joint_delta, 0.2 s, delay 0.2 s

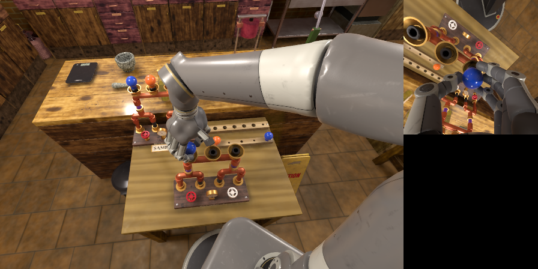R joints -1 15 72 114 -37 74 -101, 247 396 394, 0 0 -100, -94 35 0, 42, tips 0 -29 175, 30 20 176, 0 36 179, -30 19 176. Torso joints 844. Base. Head 32 55. Camera 1 195 922, 48 30 -82, 53 -85 0

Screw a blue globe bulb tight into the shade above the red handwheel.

R431454403506562482938485t500514496i500499500m500481496r500499500 B500500500 E499500
